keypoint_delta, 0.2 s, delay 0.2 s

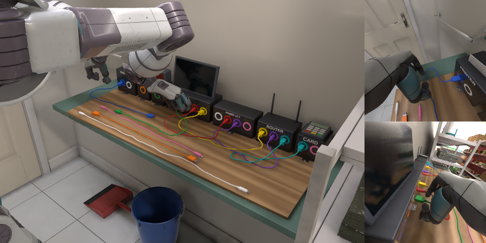R -6 677 1238, 39 91 9, 70 -23 -68, 12, tips 24 35 133, 26 81 135, 9 54 92. L -377 619 1417, 13 96 24, 84 2 -54, 13, tips 24 -35 133, 26 -82 135, 9 -54 93. Base. Camera 730, 0 51 86, 100 0 0

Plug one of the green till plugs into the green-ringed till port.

R497499499503499497496501504t500502500i500495500m500500500 L500501500503499498496499503t500501500i500500500m500500500
